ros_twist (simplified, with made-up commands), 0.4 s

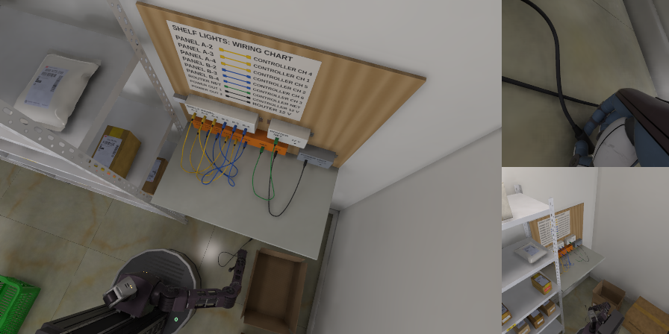R 379 -431 3, 3 -28 -96, 87 47 -11, 2, tips 15 28 91, 15 49 92, 6 37 56, -8 35 49, -18 34 45. Base. Camera 370 -474 1977, 31 10 -94, 32 -95 1

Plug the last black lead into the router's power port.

twist: {linear: {x: 0.023, y: 0.034, z: 0.050}, angular: {x: 0.01, y: -0.03, z: 0.11}}
gripper: {position: 0.000}
thumb: {thumb_x: 0.000, thumb_y: 0.000, thumb_z: 0.000}
index: {index_x: 0.000, index_y: 0.000, index_z: 0.000}
middle: {middle_x: 0.000, middle_y: 0.000, middle_z: 0.000}
ring: {ring_x: 0.000, ring_y: 0.000, ring_z: 0.000}
little: {little_x: 0.000, little_y: 0.000, little_z: 0.000}
cmd_vel: {linear: {x: 0.000, y: 0.000}, angular: {z: 0.000}}
